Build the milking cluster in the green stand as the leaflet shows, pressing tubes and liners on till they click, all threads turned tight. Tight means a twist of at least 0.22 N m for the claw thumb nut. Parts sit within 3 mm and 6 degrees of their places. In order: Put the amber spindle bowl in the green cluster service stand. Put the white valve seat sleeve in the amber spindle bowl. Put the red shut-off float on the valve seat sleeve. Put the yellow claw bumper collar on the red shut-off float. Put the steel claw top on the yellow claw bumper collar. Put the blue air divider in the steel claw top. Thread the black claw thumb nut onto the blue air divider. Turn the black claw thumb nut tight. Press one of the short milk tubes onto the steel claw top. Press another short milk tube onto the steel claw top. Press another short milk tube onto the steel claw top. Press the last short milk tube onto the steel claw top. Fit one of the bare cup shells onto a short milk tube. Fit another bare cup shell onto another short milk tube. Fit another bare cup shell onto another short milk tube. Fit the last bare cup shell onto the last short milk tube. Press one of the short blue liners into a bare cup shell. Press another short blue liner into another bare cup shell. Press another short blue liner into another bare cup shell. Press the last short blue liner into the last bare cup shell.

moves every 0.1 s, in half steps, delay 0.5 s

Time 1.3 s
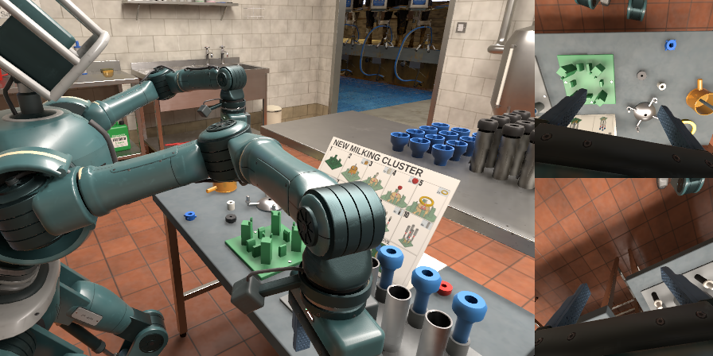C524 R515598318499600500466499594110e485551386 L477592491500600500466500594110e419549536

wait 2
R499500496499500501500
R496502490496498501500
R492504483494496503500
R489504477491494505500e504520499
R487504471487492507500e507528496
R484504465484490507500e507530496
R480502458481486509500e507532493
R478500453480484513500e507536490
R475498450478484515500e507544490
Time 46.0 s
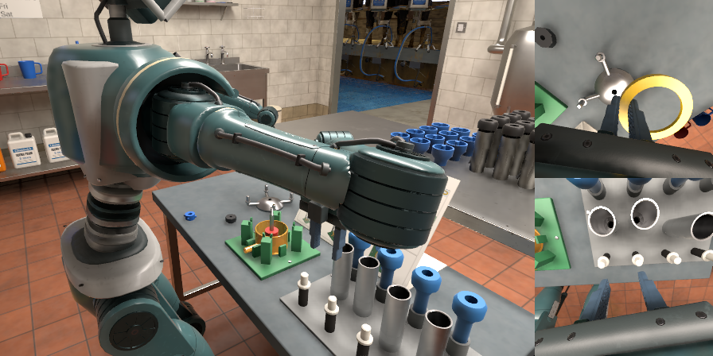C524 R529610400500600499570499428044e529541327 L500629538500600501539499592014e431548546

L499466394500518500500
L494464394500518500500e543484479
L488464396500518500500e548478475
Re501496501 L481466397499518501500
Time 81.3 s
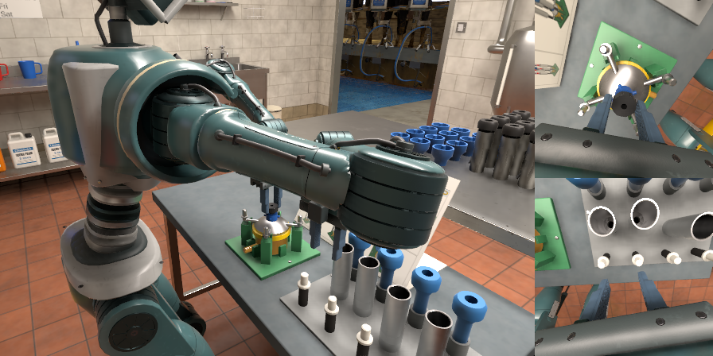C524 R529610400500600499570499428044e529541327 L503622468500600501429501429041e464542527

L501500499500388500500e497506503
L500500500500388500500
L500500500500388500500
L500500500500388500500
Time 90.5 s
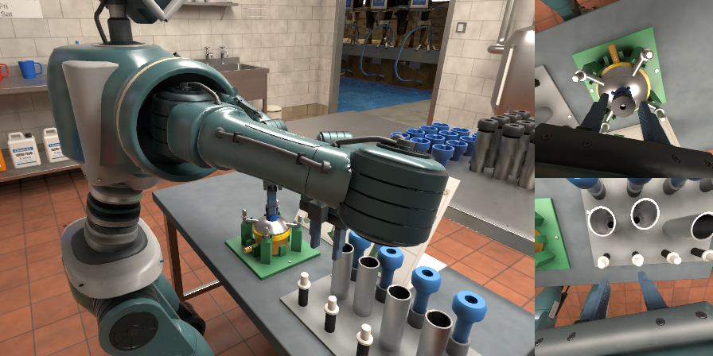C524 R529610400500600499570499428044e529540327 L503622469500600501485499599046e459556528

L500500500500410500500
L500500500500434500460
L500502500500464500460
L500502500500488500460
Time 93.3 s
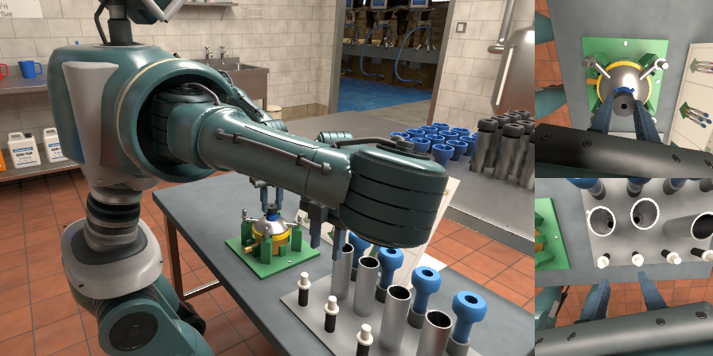C524 R529610400500600499570499428044e529541327 L503622468500600500598500519030e462549528

L500502503503612500500
L501502504501612499500
L501502504500612500500e506486495
L501502504500612500500
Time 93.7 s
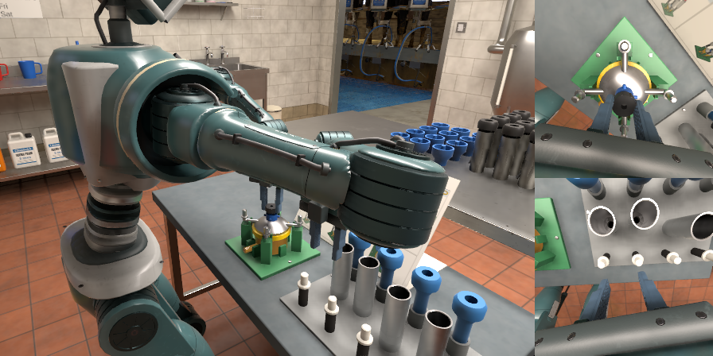C524 R529610400500600499570499428044e529541327 L503622468500600500586500450030e462547527

L501502501501612499500
L501502501501608499500
L501502501500590500500
L501502501500566500500e504490496
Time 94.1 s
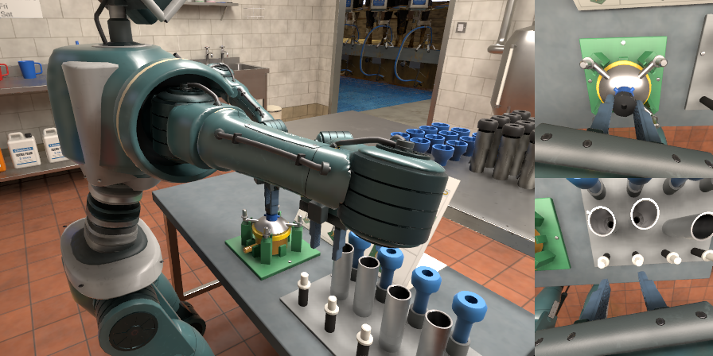C524 R529610400500600499570499428044e529540327 L503622468500600500513500401030e463543527

L501502501500536500500
hold
hold
hold
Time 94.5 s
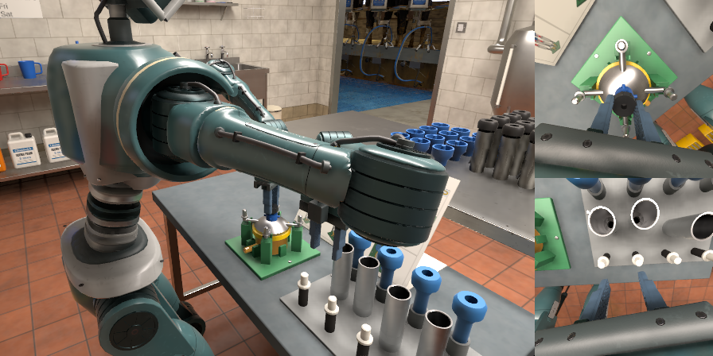C524 R529610400500600499570499428044e529540327 L503622468500600500442500419030e464542526

L500500500501500499516
hold
hold
L500498500500492500500
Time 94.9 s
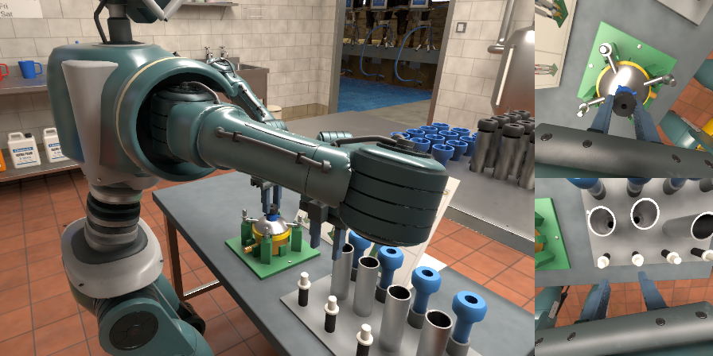C524 R529610400500600499570499428044e529540327 L503622468500600500429500429030e464540526

L500498500500454500500
L500500500500412500500
L500500500500392500500
L500500500500388500500e499506501
L500500500500388500500
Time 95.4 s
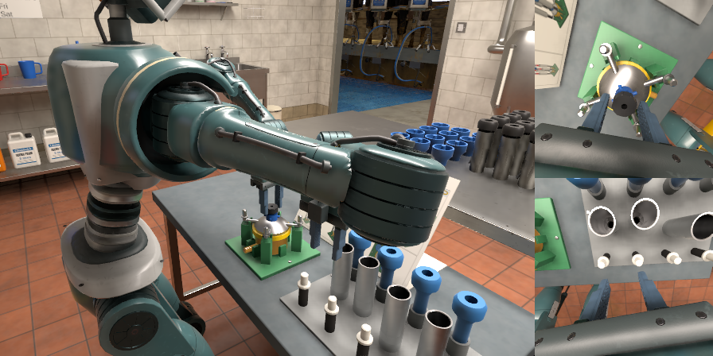C524 R529610400500600499570499428044e529540327 L503622468500600501429501429046e464540526

L501500499500388500500
L500500500500388500500
L500500500500388500500
L500500500500388500500e497506503
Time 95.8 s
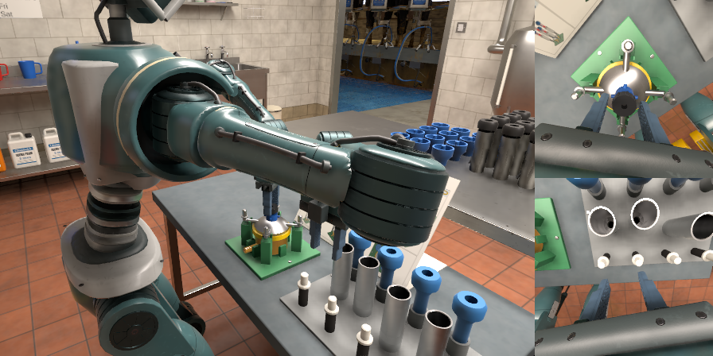C524 R529610400500600499570499428044e529540327 L503622469500600501484501401046e464543527

L501500499500388500500
L500500500501388499500
L500500500500388500500
L500500500500388500500
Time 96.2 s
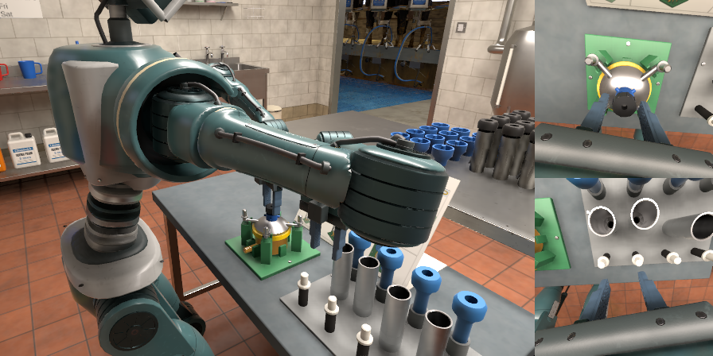C524 R529610400500600499570499428044e529540327 L503622469499600501561501420046e463546527

L500500500500390500500
L500500500500388500500e496512501
L500500500500388500500
L500502500500388500500
